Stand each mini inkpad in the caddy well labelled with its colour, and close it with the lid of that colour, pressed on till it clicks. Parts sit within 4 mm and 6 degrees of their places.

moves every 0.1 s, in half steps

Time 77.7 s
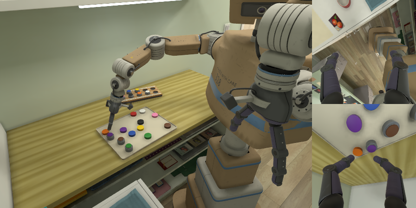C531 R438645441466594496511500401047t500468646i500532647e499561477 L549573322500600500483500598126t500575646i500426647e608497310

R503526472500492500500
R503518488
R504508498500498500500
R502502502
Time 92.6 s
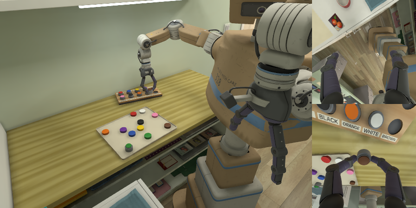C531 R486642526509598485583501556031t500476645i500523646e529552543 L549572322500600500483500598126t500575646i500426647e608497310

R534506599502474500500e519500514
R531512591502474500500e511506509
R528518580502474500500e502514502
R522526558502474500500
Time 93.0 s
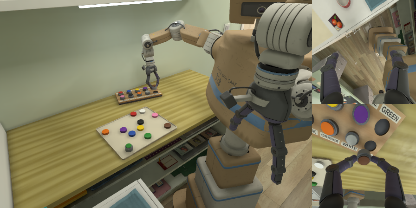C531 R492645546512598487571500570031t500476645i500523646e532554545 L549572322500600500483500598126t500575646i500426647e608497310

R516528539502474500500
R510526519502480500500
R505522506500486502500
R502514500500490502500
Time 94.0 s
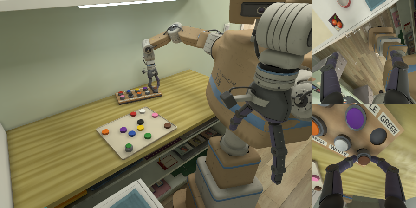C531 R494653552514598490558500581031t500476645i500523646e530557544 L549572322500600500483500598126t500575646i500426647e608498310

hold
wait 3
R504498496e500512502
R503502494t500513496i500481494
R504506498t500504499i500493498
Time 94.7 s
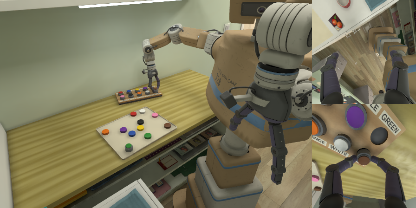C531 R494653552514598490558500581031t500475645i500524646e530559545 L549572322500600500482500598126t500575646i500426647e608497310

R502508498t500499500i500501500
R502506498t500497500i500503500
Rt500496500i500504500
R502498498
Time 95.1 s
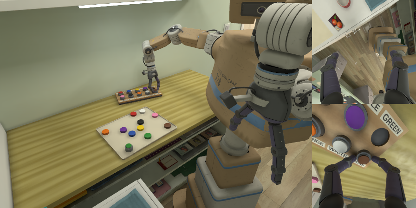C531 R494655552514598490558500581037t500472646i500526646e530560544 L549572322500600500483500598126t500575646i500426647e608497310

Ri500503500
Rt500499500
Rt500499500i500502500
R502494498t500497500i500503500
R504484498
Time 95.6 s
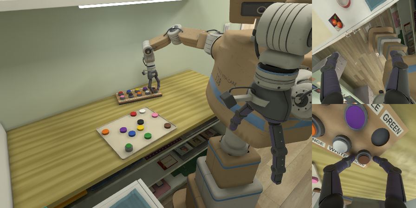C531 R494655552514598490558500581045t500469646i500530646e530560544 L549572322500600500483500598126t500575646i500426647e608497310

R504472498
R499458488500502500500
R495450472500506500500
R491452445500510500500
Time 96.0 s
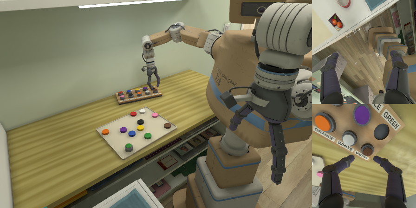C531 R493646547513599489561501580047t500468646i500532646e532556545 L549572322500600500483500598126t500575646i500426647e608497310

R486460419500514500500
R483472403500516498500
R480482395500518498500
R482490395500518500500
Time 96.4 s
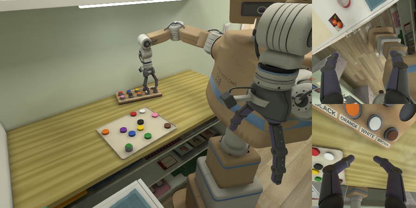C531 R489641526512599489570499572047t500468646i500532646e530554544 L549572322500600500483500598126t500575646i500426647e608497310

R482494395498518500500
R480496395498518500500e461492468
R480496393498518500500e456492458
R480496393498518500500e456496458
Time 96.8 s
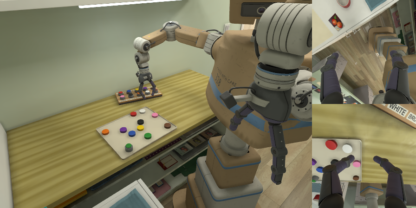C531 R484641504511599487579500562047t500468646i500532646e522553537 L549572322500600500483500598126t500575646i500426647e608498310

R482496395498518500500
R480498393498520500500
R480498393500520500500
R480496393500518500500
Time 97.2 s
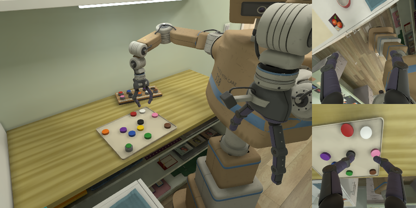C531 R479641483509599486586499551047t500468646i500532646e511553525 L549572322500600500483500598126t500575646i500426647e608497310

R480498397498518502500
R480498393498518502500
R480496395498518500500
R480496395500518500500
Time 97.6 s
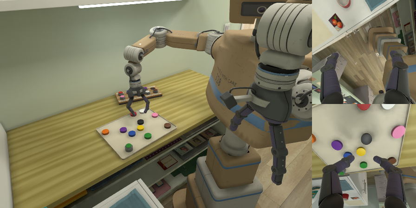C531 R473641457507598484593500538047t500468646i500532646e503555509 L549572322500600500483500598126t500575646i500426647e608497310

R480498397500518502500
R480498397498518502500
R480500397498518500500
R480506395500518500500
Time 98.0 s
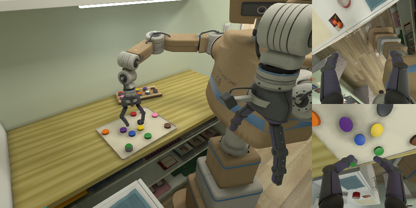C531 R468642434505598483597499525047t500468646i500532646e499557489 L549572322500600500483500598126t500575646i500426647e608497310

R480512399500518502500
R484520415500518502500
R487526433498518502500
R492528455498514502500
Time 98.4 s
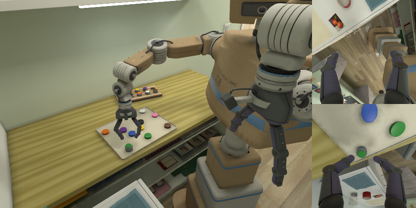C531 R465647417503598483599499512047t500468646i500532646e501561466 L549573321500600500483500598126t500575646i500426647e608497310

R495526474500510502500
R497518488500506502500
R500508496
R502502502
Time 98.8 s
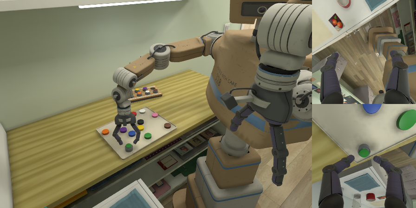C531 R463651414502599483600500508047t500468646i500532646e503565458 L549572322500600500483500598126t500575646i500426647e608497310

hold
hold
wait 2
R505498506
R505498508
